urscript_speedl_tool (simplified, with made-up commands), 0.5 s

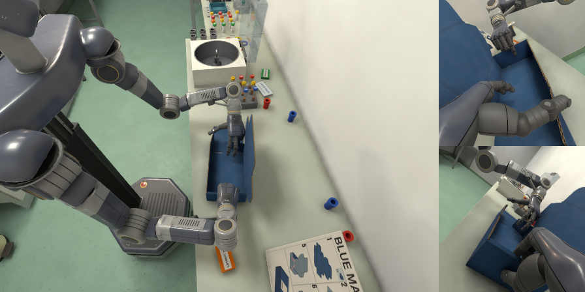R 12 787 315, 2 93 36, 5 -36 93, 4, tips 15 27 124, 17 46 124, 6 45 63, -10 42 56, -22 42 51. L 40 791 561, -13 98 -14, -20 12 97, 85, tips 102 -13 84, 33 -106 122, 9 -119 121, -10 -41 67, -21 -39 60. Base. Camera 838, 0 82 57, 100 0 0

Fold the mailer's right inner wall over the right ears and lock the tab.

right: speedl(in_tool([0.003, -0.005, 0.036, 0.00, 0.00, 0.00]), a=5)
right: rq_move(255)
right: set_thumb([-0.001, -0.001, 0.000])
right: set_index([0.000, -0.002, -0.003])
right: set_middle([0.000, 0.001, -0.003])
right: set_ring([-0.001, 0.002, -0.002])
right: set_little([0.000, 0.000, 0.000])
left: speedl(in_tool([0.001, 0.000, 0.000, 0.00, 0.00, 0.00]), a=5)
left: rq_move(30)
left: set_thumb([0.000, 0.000, 0.000])
left: set_index([0.000, 0.000, 0.000])
left: set_middle([0.000, 0.000, 0.000])
left: set_ring([0.000, 0.000, 0.000])
left: set_little([0.000, 0.000, 0.000])
set_base([0.000, 0.000, 0.000])
